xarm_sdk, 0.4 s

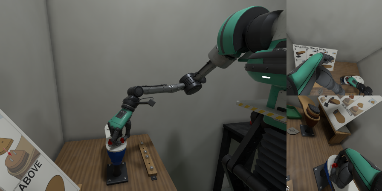R 478 -247 167, -1 0 -100, 77 64 -1, 5, tips 17 33 106, 18 61 108, 7 44 67, -9 40 59, -21 39 54. L 498 30 646, -4 -73 -68, -93 -22 29, 96, tips 15 12 123, 21 -106 124, 4 -106 125, -13 -107 122, -28 -104 102. Base. Camera 514 262 494, -23 -94 -24, -97 23 2
right.set_servo_cartesian([478.1, -247.3, 167.4, -179.2, -0.4, 129.9])
right.set_gripper_position(41)
right.move_thumb(16.9, 32.7, 105.8)
right.move_index(18.0, 61.1, 107.6)
right.move_middle(6.7, 43.5, 66.6)
right.move_ring(-9.4, 40.1, 59.3)
right.move_little(-20.9, 39.4, 53.7)
left.set_servo_cartesian([498.2, 30.4, 645.7, 156.6, -42.3, -60.2])
left.set_gripper_position(850)
left.move_thumb(15.0, 12.0, 123.1)
left.move_index(21.1, -105.6, 124.2)
left.move_middle(3.9, -106.2, 125.3)
left.move_ring(-12.6, -106.9, 121.5)
left.move_little(-28.1, -104.4, 102.2)
base.move(0.0, 0.0, 0.0)

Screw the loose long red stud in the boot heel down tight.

right.set_servo_cartesian([477.3, -247.2, 167.9, -179.6, 0.1, 113.7])
right.set_gripper_position(34)
right.move_thumb(17.6, 32.2, 105.9)
right.move_index(18.0, 61.2, 107.8)
right.move_middle(6.7, 43.5, 65.9)
right.move_ring(-9.4, 40.2, 58.7)
right.move_little(-20.6, 39.5, 53.1)
left.set_servo_cartesian([498.1, 30.2, 645.7, 156.7, -42.3, -60.2])
base.move(-0.1, 0.0, 0.0)
